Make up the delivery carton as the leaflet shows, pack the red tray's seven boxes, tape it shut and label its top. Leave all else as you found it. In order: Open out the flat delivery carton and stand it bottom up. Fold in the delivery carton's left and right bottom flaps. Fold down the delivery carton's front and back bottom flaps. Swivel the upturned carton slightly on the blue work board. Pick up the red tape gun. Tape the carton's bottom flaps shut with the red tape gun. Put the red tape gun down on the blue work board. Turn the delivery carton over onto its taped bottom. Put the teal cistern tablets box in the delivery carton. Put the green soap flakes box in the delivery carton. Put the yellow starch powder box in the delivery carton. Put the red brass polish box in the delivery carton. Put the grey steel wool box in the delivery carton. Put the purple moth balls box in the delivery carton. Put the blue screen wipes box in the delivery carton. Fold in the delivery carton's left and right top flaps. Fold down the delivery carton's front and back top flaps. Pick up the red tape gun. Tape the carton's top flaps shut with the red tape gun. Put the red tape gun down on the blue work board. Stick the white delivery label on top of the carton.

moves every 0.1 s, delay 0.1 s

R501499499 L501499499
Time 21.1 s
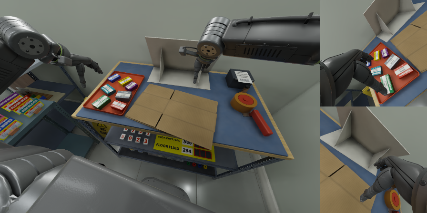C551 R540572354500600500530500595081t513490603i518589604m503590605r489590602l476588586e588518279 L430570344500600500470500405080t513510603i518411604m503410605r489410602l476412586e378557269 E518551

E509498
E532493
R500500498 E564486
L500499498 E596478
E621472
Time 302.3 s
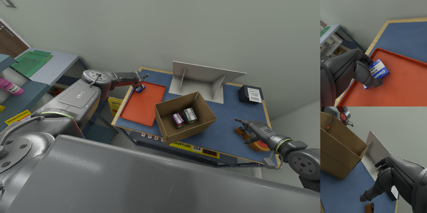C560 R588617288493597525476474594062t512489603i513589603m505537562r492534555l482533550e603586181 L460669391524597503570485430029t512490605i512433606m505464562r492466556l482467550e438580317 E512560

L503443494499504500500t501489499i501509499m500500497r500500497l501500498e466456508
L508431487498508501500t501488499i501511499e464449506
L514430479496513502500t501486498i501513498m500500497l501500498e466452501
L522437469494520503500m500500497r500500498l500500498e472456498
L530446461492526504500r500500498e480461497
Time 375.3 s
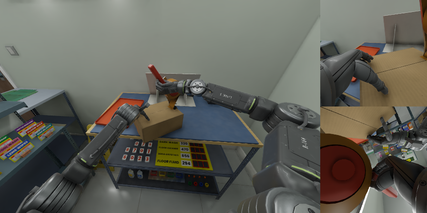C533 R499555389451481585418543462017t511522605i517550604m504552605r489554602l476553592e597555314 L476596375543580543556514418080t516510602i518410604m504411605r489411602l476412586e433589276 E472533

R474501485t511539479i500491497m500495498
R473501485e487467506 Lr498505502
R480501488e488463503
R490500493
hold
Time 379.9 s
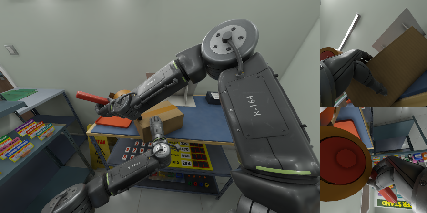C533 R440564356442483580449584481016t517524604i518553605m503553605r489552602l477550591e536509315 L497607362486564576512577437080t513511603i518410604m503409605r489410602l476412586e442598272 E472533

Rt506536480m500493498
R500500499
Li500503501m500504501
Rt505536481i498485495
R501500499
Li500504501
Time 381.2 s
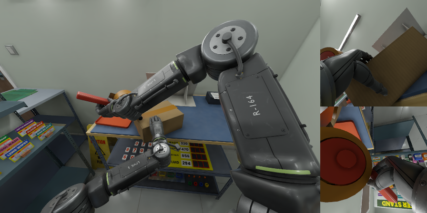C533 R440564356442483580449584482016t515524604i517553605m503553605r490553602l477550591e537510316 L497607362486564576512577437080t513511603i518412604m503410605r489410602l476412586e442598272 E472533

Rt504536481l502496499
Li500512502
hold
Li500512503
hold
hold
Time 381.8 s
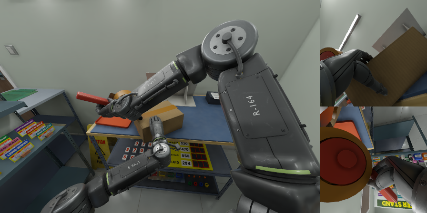C533 R440564356442483580449584481016t515524604i517553605m503553606r490553602l477551591e537510316 L497607362486564576512577437080t513511603i518413605m503411605r489410602l476412586e442598272 E472533

Rt503535481 Lm499504501
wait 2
R495505497503500496500e491501499 Lm500503500
R489513494507500487500e475499494
R483522491510500481500e464501493
R482526490511500480500e462506494
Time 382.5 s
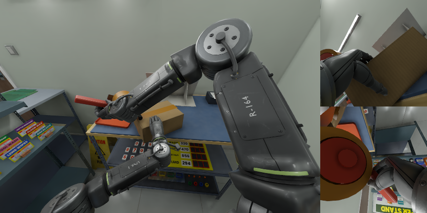C533 R437569354440485579461591488016t514525604i517554606m503553606r490553602l477551591e530509314 L497606362486564576512577437080t513511603i518413605m503411605r489410602l476412586e441598272 E472533

R484530490511500481500e464512498 Li499511502
R486530491511500481500t502535482i500484494m501492497e467516500
R489531492510500481500e470520503
R490532493510500481500e473523504 Lm500502500
R492533494510500481500e475526506
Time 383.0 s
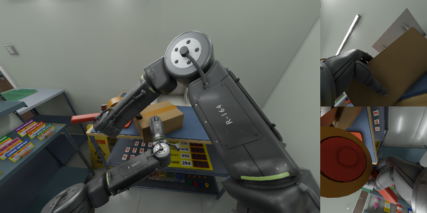C533 R431583351437491577490599504016t514525604i518554606m503553606r490553602l478551591e515516313 L497606362486564576512577437080t513511603i517413605m503411605r489410602l476412586e442598272 E472533

R494534495510500481500e477530507
R496534496510500481500e479532508 Lm500502501
R496534496510499481500e481535508
R496532497510499481500e481535506
R497531497509500482500e482534504
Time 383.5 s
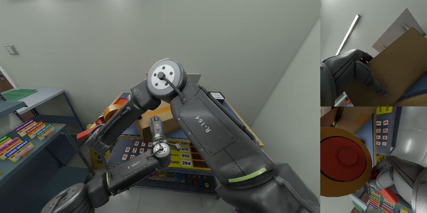C533 R429599350434498575521596521016t514525604i518554606m504553606r490553602l478551591e505530316 L497606362486564576512577437080t513511603i517413605m503410606r489410602l476412586e442598272 E472533

R497529497509500484500t501534483i499483494m500491497e483533502
R497527496508500485500e484533501
R496522496506500489500e489528501 Li500512502m500502500
R495516496503500495500e495524503
R496513496500500501500e501522506
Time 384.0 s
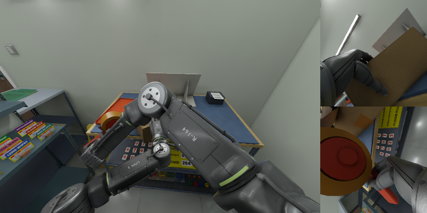C533 R427610348434503575540586531016t514525604i517554606m503553606r490553602l477551591e499543316 L497607362487564576512577437080t513511603i518413604m503411605r489410602l476412586e442598272 E472533

R498514497498499504500e507524510
R501515499497499506500e509524511 Li499512503
R502515500496499506500e511522511
R503514500497500505500t502536482i500486495l502495498e510521509
R502513500498500504500e507518506
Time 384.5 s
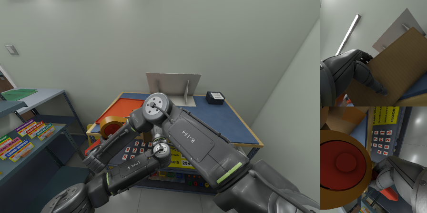C533 R426618348434502575534590528017t511524604i517552605m503553606r490553602l477552592e503553320 L497607362487564576512577437080t513511603i518413605m504411605r489410602l476412586e442598272 E472533

R503513501e504518504
R502513501t504536482l502495498e504517504
R503514501499500502500e507519504 Li499511502
R503514501e505520503
R503513501499500502500e506520503
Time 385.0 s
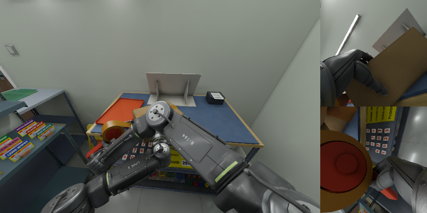C533 R426624348434502575533591527017t510524604i517552605m503553606r490554602l476553591e504561322 L497607362487564576512577437080t513511603i518413605m504411605r489410602l476412586e442598272 E472533

R502513500e506517502
R502512500t506536482l502495499e504515501 Lm499501500
R502511500
R500500499498500505500
R496483497495500510500
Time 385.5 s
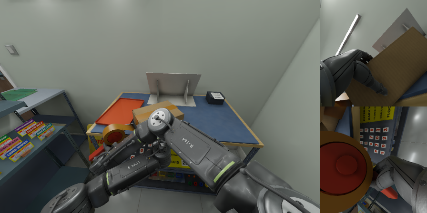C533 R426629348434501575531591526017t510524604i517552605m503553606r490554602l476554591e505567322 L497606362487564576512577437080t513511603i518413605m503410605r489410602l476412586e442598272 E472533

R492463495492500515500
R491445495490500520500
R494433496489501523500
R499426499488501524500t503533483i500481493m501490496r500495498l501496499
R504423501488500524500t499530485i500476491m501488495r500495498
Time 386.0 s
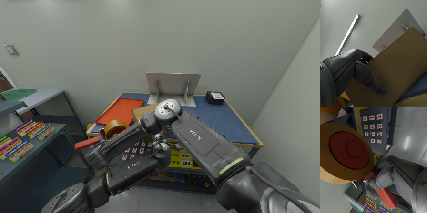C533 R423607346436494576504599511015t517529603i516558606m503555607r490552602l478550591e513557327 L497606362487564576512577437080t513511603i517413605m503410605r489410602l476412586e442598272 E472533

R510422505488500524500e540470513 Lm501501500
R516423508487500525500t496529484i502474490m501487494l499501501e546474512
R521425510487500526500t494528484i503473489e550479510
R526428513486500528500e554486508
R529430515486500529500t488527485i498475491m501491495r500499500
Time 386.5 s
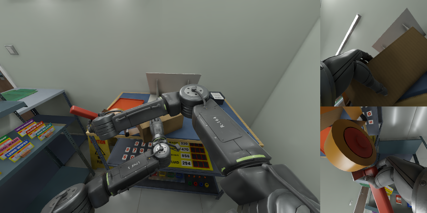C533 R429577350439487579469595492013t524530603i522559607m503553606r490548601l477550591e529548331 L497607362487564576512577437080t513511603i517413604m504410605r489410602l476412586e442598272 E472533

R531432516485500529500t489530484i493478492m500490495r501496499l500499500
R531434515485500529500 Lm500502501
R525448512489500523500t490529485i498475491
R514470506t488528485i500472489m501489495l501499500
hold
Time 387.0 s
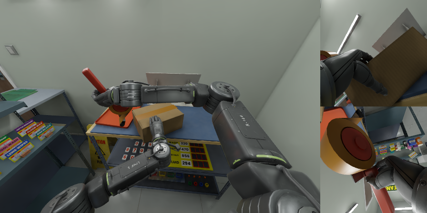C533 R442549357446481582434570473014t520529603i519558607m503553606r490550601l477549591e552546332 L497607362486564576512577437080t513511603i517413605m503410606r489410602l476412586e441598272 E472533

R499497499500500501500t488529484i498475490r500495498
R499499498i503474490
hold
hold
Lm500502500
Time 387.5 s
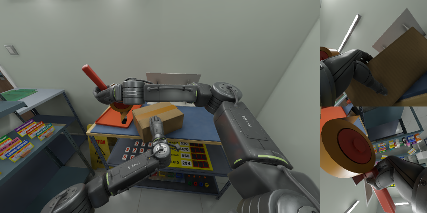C533 R443549357447481582433569472014t518529603i516558606m502553606r489550601l477548591e553547332 L497607362486564576512577437080t513511603i517413605m503410606r489410602l476412586e441598272 E472533

hold
hold
hold
Li500512503
Lm500501500
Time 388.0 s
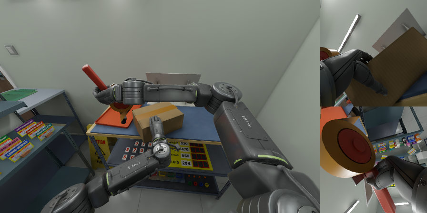C533 R442549357447481582433569473014t518529603i516558606m502553606r489550601l478548591e553547332 L497607362486564576512577437080t513511603i517413605m503411605r489410602l476412586e441598272 E472533

hold
hold
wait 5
Rr501494497
Li500512502
R507490503499500502500 L500498499
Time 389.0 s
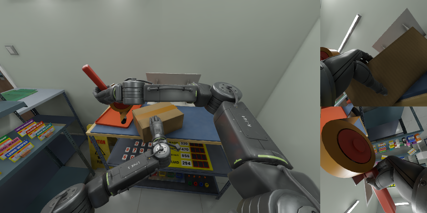C533 R442549357447481582433569473014t518529603i516558606m502553606r489549601l478548591e553547332 L497607362486564576512577437080t513511603i517413605m503410605r489410602l476412586e441598272 E472533

R521474511498500508500 L500491499
R538468521496500515500 L500484498
R551474528494500521500 L500478498i500509502m500499500
R559485532492500524500 L501476496i500501501
R561493534492500525500 L502478495i500490498
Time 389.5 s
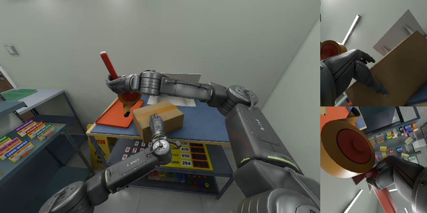C533 R459539367452475584419548467015t517529603i516557606m502553606r490550601l478548591e570551329 L497600361486564575512577437080t513511603i518424607m503411605r489410602l476412586e441596273 E472533

R562498534492500524500 L503483488i500488497e498494503
R562501533492499523500 L504488477
R563502532491498522500 L504495465i500495499e496515491
R564503532490498520500r501495498l497500500 L503501456e503538476
R564504531490497518500 L493505452e502551463
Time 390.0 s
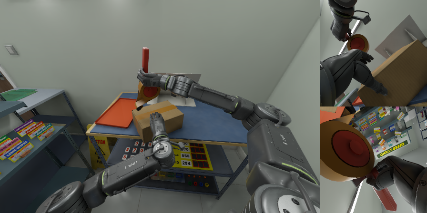C533 R488540383459473587409511461015t516527603i516556606m502553606r490550601l477549591e591561318 L499596350487564575511577437080t513511603i518411604m503410605r489410602l476412586e439600270 E472533

R565504530489496517500 L478507452e493550457
R565504530489495516500i501478491m502489495 L463508455e482544452
R565505530489495514500 L454508459e478540447
R564504530490495513500i499481493m501490496l501499500 L448508463e479537441
R564503531491495513500i495488496m500492497l501498500 L444506465e474528442
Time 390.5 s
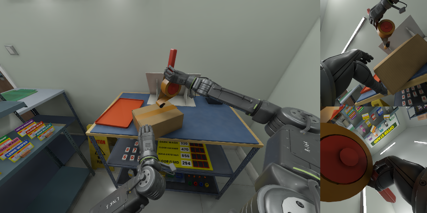C533 R517543398459478588413482455016t511521604i522549604m504551605r490551601l476551592e600558310 L484599332487565575512576436080t513511603i518411604m503410605r489410602l476412586e433621248 E472533

R564500532492496514500t496537482i495492497m500494498r500494497l501496499 L443503467e472520445
R563498533492496514500i497489495 L443501469e469512449
R551497527494498511500i499486494m500493497 L455501475e474505460
R529497515497499507500 L473500485
hold
